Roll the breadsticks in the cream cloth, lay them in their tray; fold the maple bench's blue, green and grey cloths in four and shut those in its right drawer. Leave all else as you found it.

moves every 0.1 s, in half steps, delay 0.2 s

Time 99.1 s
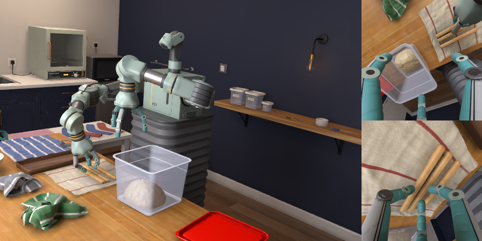C514 R414655626525593526566464566033t500475646i522512646m479512646e399588681 L455601595500600500426500567132t500574647i564463647m436463647e523559587

R500478528493490502500t500499500m499500500 L494514536500490500500t500497500i496502500m504502500
R501478535491486501500i501500500m499500500 L494516543500488500500t500498500i496502500m504502500
R500478543491482501500t500499500 L492518546500488500500t500498500i496502500m504502500
R500478549488480502500m499501500 L493522549500488500500t500498500i496502500m504502500
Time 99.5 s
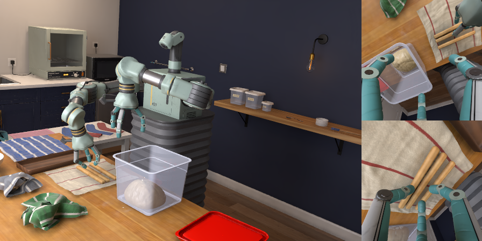C514 R413652628523594524564467570035t500474646i522513646m478513647e394585686 L454603599500600500423500563122t500569646i560465647m440465647e521561586

R501480552488478502500t500499500i501501500m499501500 L493524551500488500500t500494500i496503500m504502500
R502480555487476501500t500499500e458500552 L495526552500488500500t500497500i496503500m504503500
R503482557488474502500t500499500i501501500 L494528553500486500500t500494500i496503500m504503500
R502484559488472502500m499500500 L496528552500486500500t500498500i496502500m504503500
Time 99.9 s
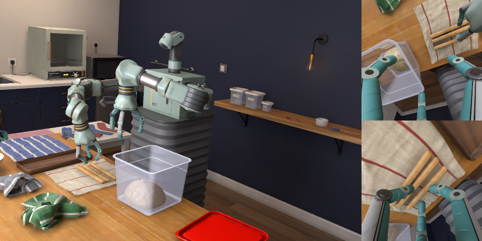C514 R413649635520596520556472578038t500473646i523513646m477514647e386584693 L452607606500600500418500558112t500564647i555468647m445468647e517565586

R502486559488472502500t500499500 L497530551500486500500t500494500i495502500m504502500
R506488556488472502500i501500500 L499532547500488500500t500498500i495502500m505502500
R507488552488472502500t500499500m499501500 L500532543500488500500t500494500i496503500m505502500
R509490549490474503500 L503532540500490500500t500498500i496503500m504503500
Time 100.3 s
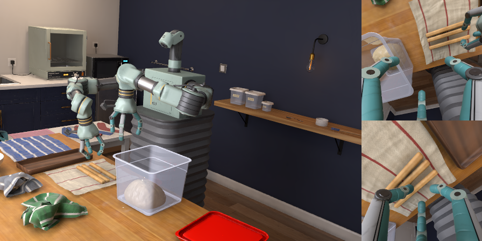C514 R413647644516597517543478587039t500472646i524514646m476514647e380583702 L451612614500600500414500551101t500559647i550471647m449471647e514569586

R508492544490476503500t500499500i501501500m499501500 L506532535500490500500t500494500i496503500m504503500
R511496539490476503500 L507534531500490500500t500498500i496502500m504502500e489542500
R511498537492476503500t500499500 L510536528500490500500t500494500i495502500m505502500
R512502535492476503500 L511542526500490500500t500498500m504502500
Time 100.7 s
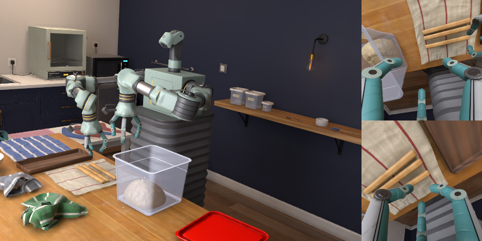C514 R414646651512598513530484594042t500471646i525514647m475515647e376582708 L452618620500600500411500546090t500554647i545474647m455474647e511574586

R515504534492474503500t500499500i501500500m499500500 L512544524500490500500t500497500i496502500m504503500
R515506534492474503500 L513550522500490500500t500495500m503502500
R516508534492474503500t500499500m499501500 L515552523500490500500i496503500m504502500
R517508533492474503500 L515556523500490500500t500495500i497502500
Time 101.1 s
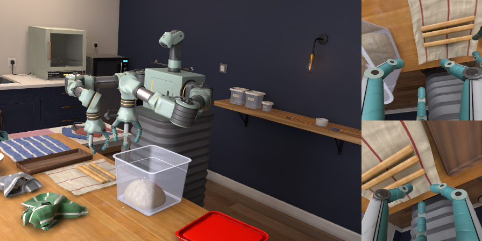C514 R415647657509599510517489598043t500470646i526515647m474515647e374582712 L453625624500600500409500541081t500551647i541476647m459476647e511581587

R517510533492472503500i501501500 L515556523500488500500t500495500i496503500m504502500
R515510532492472503500 L515558523500490500500t500495500
R516512530492472503500t500499500m499500500 L513558520500490500500t500493499i491505498m509505498
R516512530494474504500 L513558520500492500500t500482496i478513493m522513493
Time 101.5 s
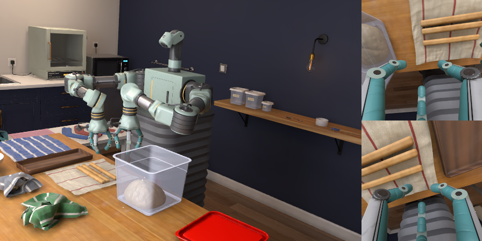C514 R418648662506600506503493600045t500469646i527515647m474516647e373582715 L455634627500600500407500536070t500544647i537479647m463478647e511588587

R516512530494476504500 L512554520500490500500t500496500i497501500m503502500
R515512527494478504500 L512552518t500495500i495503500m505503500
R514510525494480504500t500499500i501500500m499501500 L510548517500492500500t500503502i507496503m493496503
R513510522496482505500 L511544515500494500500m496498502
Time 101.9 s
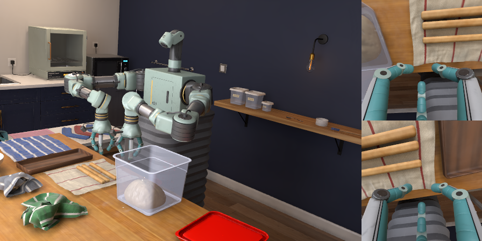C514 R420651666503600503488497599046t500469646i527516647m473515647e372583716 L457644630500600500405500531045t500533645i525486644m475485644e512595588

R512508520497482503500i501501500 L510538513500494500500i502499502m498499502
R510506517497486503500 L508530512499494502500t500497499i495503499m505503499
R507504514497488501500 L505524509t500498500i499500500m501501500
L504514506t500495499i495503498m506504498
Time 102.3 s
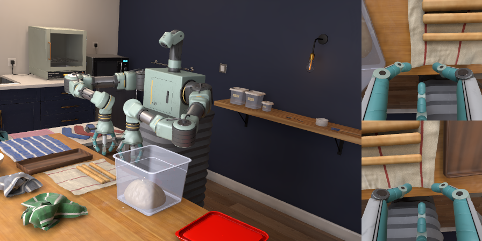C514 R422652669501600501478499598048t500468646i528516647m472516647e372583717 L458651632500600500404500527051t500534646i529484647m471483647e513600589

Lt500500501i502499501m498499501
hold
L501498503
Lt500501500m498499500
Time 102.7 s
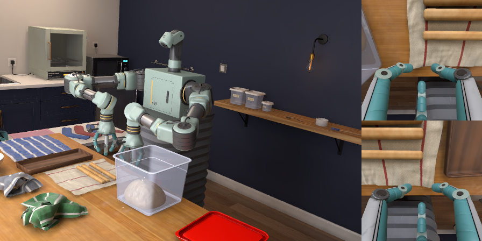C514 R422653670500600500474500597049t500468646i528516647m472516647e372583718 L459654633500600500403500526044t500531646i526485646m475485646e513601589

hold
hold
R502498501
R503500499 L502496505
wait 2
L501496503
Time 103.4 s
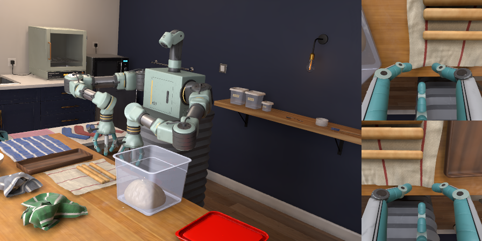C514 R422653670500600500474500597049t500468646i528516647m472516647e372584717 L459654633500600500403500526049t500533647i528484647m472484647e513601589

hold
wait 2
Le494472493
Le492448488
Le491428486
